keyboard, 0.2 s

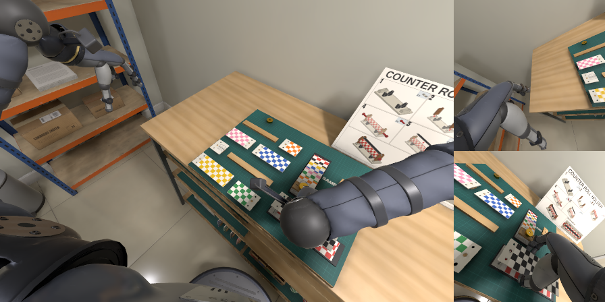R 187 489 185, 3 100 1, 68 -3 74, 52, tips 15 13 124, 24 79 125, 6 80 125, -10 43 56, -22 42 51. L -274 288 428, 0 100 0, -30 0 -95, 96, tips 15 12 123, 23 -106 124, 6 -106 125, -10 -40 67, -21 -39 60. Base. Head 17 51. Camera 559, 0 78 63, 100 0 0

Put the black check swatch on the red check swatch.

R> f2 x15
